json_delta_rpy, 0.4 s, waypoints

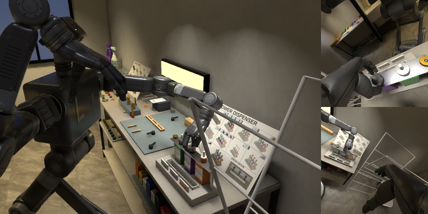R 323 -345 547, 0 0 -100, 89 45 0, 96, tips 15 -12 123, 21 106 124, 4 106 125, -13 107 122, -28 104 102. L 519 92 166, 0 0 -100, 64 77 0, 40, tips 16 -19 124, 24 -74 125, 7 -74 125, -10 -42 59, -22 -41 53. Base. Camera 596 -845 736, -21 90 -37, 98 22 -2

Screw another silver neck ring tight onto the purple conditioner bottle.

{"right": {"position": {"x": -0.4, "y": 1.3, "z": 0.6}, "thumb": {"thumb_x": 0.0, "thumb_y": 0.1, "thumb_z": 0.0}}, "left": {"position": {"x": -0.1, "y": 1.7, "z": -0.6}, "rotation": {"roll": 0.0, "pitch": -0.3, "yaw": 41.2}, "grip": 0.41, "thumb": {"thumb_x": -0.1, "thumb_y": -0.2, "thumb_z": -0.2}, "index": {"index_x": -0.9, "index_y": -0.5, "index_z": 0.0}, "middle": {"middle_x": 0.0, "middle_y": -0.1, "middle_z": 0.0}, "ring": {"ring_x": 0.0, "ring_y": 1.0, "ring_z": 5.4}, "little": {"little_x": 1.0, "little_y": 0.8, "little_z": 4.4}}}
